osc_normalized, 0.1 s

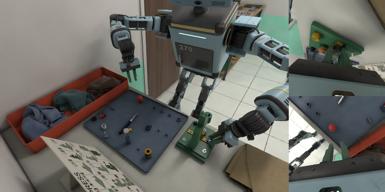R 500 -196 160, 0 12 -99, 84 -53 -6, 23. L 554 332 49, 17 -55 -82, 95 30 -1, 25. Base. Camera 1079 383 701, -58 -50 -64, -62 78 -5

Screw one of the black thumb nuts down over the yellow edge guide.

[0.000, 0.000, 0.000, 0.000, 0.000, 0.000, 0.58, 0.002, 0.000, 0.000, 0.012, -0.001, -0.084, 0.99, 0.000, 0.000, 0.000]
